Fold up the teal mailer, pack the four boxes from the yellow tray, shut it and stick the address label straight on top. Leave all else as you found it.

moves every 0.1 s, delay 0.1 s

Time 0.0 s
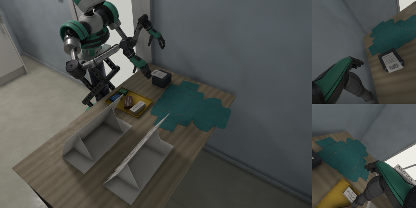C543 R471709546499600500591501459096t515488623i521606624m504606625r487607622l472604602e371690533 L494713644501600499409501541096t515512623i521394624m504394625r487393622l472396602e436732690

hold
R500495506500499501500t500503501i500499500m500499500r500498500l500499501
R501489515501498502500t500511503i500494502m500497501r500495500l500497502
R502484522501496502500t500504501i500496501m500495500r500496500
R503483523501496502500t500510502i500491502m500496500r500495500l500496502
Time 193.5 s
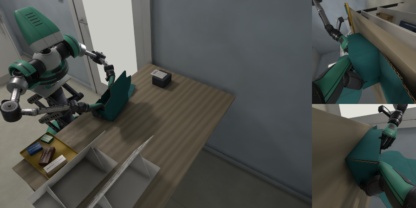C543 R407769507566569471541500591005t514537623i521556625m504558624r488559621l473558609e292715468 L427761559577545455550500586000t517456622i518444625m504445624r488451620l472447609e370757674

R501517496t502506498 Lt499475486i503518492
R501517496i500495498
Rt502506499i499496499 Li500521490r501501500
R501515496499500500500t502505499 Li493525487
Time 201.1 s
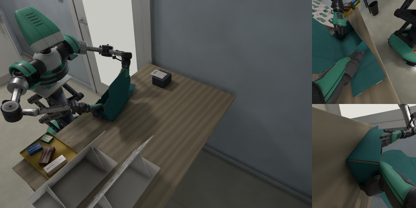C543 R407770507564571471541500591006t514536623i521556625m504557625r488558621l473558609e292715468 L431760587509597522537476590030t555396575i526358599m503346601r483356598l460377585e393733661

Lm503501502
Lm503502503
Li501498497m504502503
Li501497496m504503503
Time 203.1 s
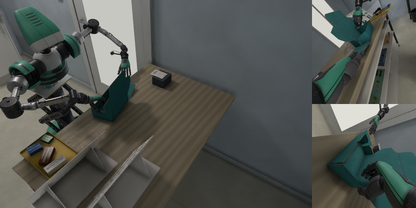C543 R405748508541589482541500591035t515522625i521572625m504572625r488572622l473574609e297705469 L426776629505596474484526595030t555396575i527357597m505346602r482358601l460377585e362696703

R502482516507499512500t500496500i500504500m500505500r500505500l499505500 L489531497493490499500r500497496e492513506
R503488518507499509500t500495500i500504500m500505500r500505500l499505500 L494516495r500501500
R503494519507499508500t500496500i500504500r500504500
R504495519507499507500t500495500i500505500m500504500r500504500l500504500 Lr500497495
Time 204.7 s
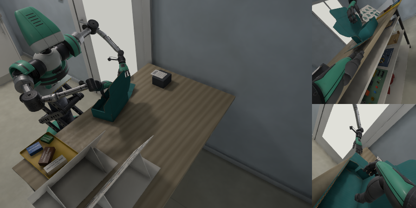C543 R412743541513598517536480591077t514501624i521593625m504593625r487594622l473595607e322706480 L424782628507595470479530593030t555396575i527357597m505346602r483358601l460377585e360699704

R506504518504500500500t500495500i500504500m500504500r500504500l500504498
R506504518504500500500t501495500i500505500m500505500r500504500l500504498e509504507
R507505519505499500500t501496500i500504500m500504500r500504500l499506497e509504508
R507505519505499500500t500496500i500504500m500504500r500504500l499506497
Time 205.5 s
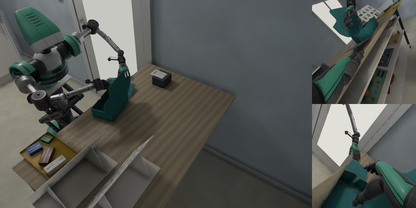C543 R417747555512595528536470588096t515490624i521601626m504604625r487604622l473600604e329711487 L424782628507595470479530593030t555396575i527357597m505346602r483358601l460377585e360699704

R505504515503499500500
Rr500501500
hold
hold
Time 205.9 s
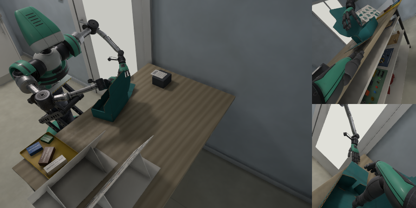C543 R419748559512595530535467588096t515488623i522606624m504606625r487607622l472605602e331713489 L424782628507595470479530593030t555396575i527357597m505346602r483358601l460377585e360699704

hold
hold
L499499501r500501500
L499499502r499497496
hold
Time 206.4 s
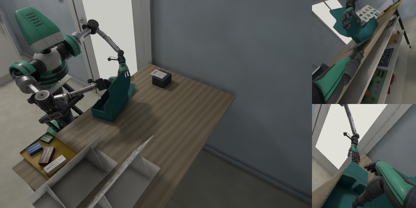C543 R419748559512595530535467588096t515488623i522606624m504606625r487607622l472605602e331713489 L424782629507595470479530593030t555396575i527357597m505346602r483360603l460377585e360699704

hold
L500499500
Lr500497496
R500507500
R500520499
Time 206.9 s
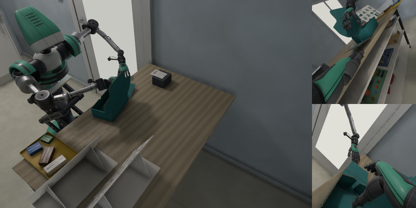C543 R419749559512595530535467588096t515488623i522606624m504606625r487607622l472605602e331713489 L424782629507595470479530593030t555396575i527357597m505346602r483358601l460377585e359699704

R500532498e499514501
R500535498e499515501
R500532498e499514502
R500526499e499513502
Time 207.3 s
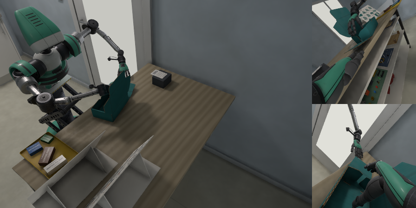C543 R419762559511595531535467588096t515488623i522606624m504606625r487607622l472605602e331719490 L424782629507595470479530593030t555396575i527357597m505346602r483358601l460377585e360699704

R500519500e499509502
R499516500e500508502
R499511499501500500500t500502501i499498501m500498500r500497500l500498501e499506501
R499507497i499497501
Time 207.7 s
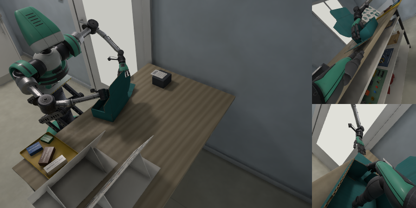C543 R419767559512594531535467588096t515489623i521605624m504605625r487605622l472603603e331722490 L424782629507595470479531593030t555396575i527357597m505346602r483358601l460377585e360699705

R498507496502500499500t500504501i500499500m500496500r500496500l500497502
R499507495t500512503i500495502m500498501r500498500l500499501
R498507495503500499500t501528503i500487503m500493501r500498500l500499501
R498507496504500499500t501535502i500484504m500491501r500496500
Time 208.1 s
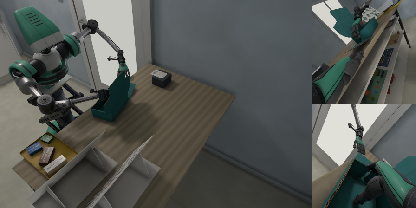C543 R418767556513594531535466587083t515500626i521596627m504600626r487602622l472602604e330722489 L424782629507595470479530593030t555396575i527357597m505346602r483358601l460377585e360699704

R499507497t500530501i500489502m500493500
R500506498504499499500t501518498i500493501m500496500r500496500
R499503497504500499500t499490498i500496498m500488499r500484500l501486505
R498502496t499481498i500498495m500494499r500491500l500484507
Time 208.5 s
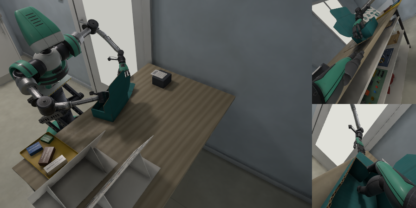C543 R418768556515592536533461586052t516519625i521584628m504588626r487590622l473597605e328725489 L424782629507595470479531593030t555396575i527357597m505346602r483358601l460377585e360699705

R498502495503500500500t499483499i501502494m500496499r500494499 L499499495
R498503495t500484499i501508498m500505500r500504500l499491503 L499500487e500508501
R498504495502500500500t500488499i500505501m500502500r500501500l499493502 L500500481
R498504495503500500500t500487499r500501500 L500499479
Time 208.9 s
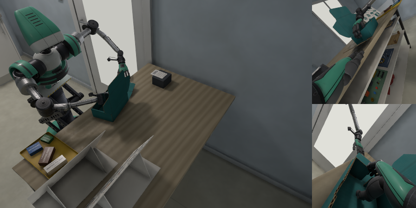C543 R417767555515591538533459585064t515511624i521591625m504590625r487590622l473587610e327726488 L424782625507595470479531593030t555396575i527357597m505346602r483358601l460377585e360702705

R498504494503500500500t500489500i500496501m500497500r500497500l500495501 L499500479
R498505494503500500500t500489500m500497500l500497501 L499500478
R499505495503501500500t500494500i500499500m499500500l500501500 L499500483
Rt500503500i500498500m500499500r500495500l500503499 L500499491
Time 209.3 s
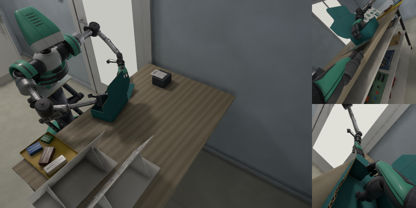C543 R417767554516589542533455583062t515511624i521588626m504588625r488587622l472586610e325728487 L423782616507595470479530593030t555396575i527357597m505346602r483358601l460377585e363705703

R500506498501500500500t500507500i500496500l500504499
R500505499t500504500i500497500l500503499
Ri500497500m500498500r500497500l500501500
Rm500497500r500496500l501500500
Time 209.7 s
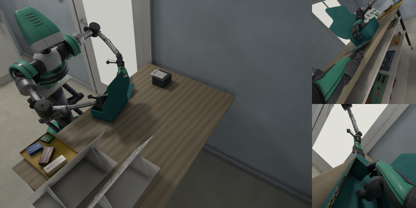C543 R417768553516589542533455583055t516516624i521585626m504587625r488583622l473590609e325728487 L423782616507595470479531593030t555396575i527357597m505346602r483358601l460377585e363705703

Rl500501500 L501498499499501500500
R499504500m500498500r500497500 L506491495499504500500
R500506500i500499500 L512484491499508500500
L513479490499511500500
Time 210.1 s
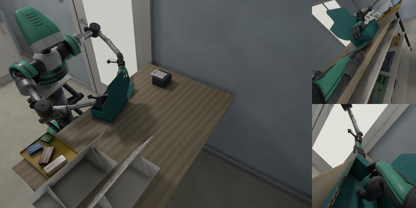C543 R417768553517589542532455583052t515517624i521584626m504584625r488579622l473591609e325729487 L425778614506595469484532594030t555396575i527357597m505346602r483358601l460377585e364707703

L511477491498513500500
Rm500499500r500499500 L509477490498513500500
Ri500499500 L508478489498513500500
L506479486499513500500
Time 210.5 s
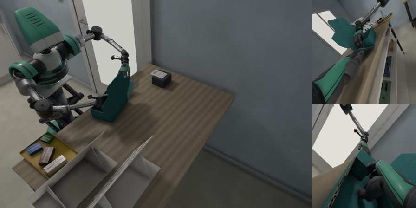C543 R417768553517589542532455583051t516517624i521584625m504583625r488578622l473591609e325729487 L429768609499594466504534594030t555396575i527357597m505347602r483358601l460377585e369714699

L505480484498513500500
L505482481498513501500m500503503
Rt499498501 L505484480498513501500m500500499
L504485477499513500500m500502501
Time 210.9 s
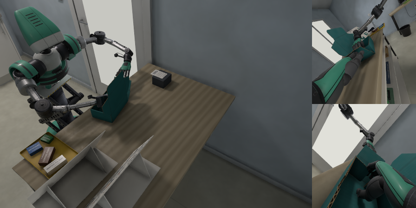C543 R417768553517589542532455583051t516517624i521583625m504583625r488578622l473591609e325729487 L430761603493593464519536591028t555396575i527357597m505349605r483358601l460377585e376722692

L503488478499512500500m500498497
Rt499498500 L502493485499508501500m500497496
Lm500496495
hold
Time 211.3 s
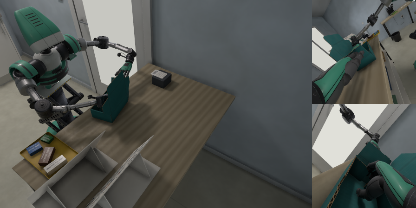C543 R417768553516589542533455583051t516517624i521583625m504583625r488578622l473591609e325728487 L430758596488593465529537588030t555396575i527357597m504347602r483358601l460377585e382726685

hold
Lm500498498
hold
L502501499r500501500
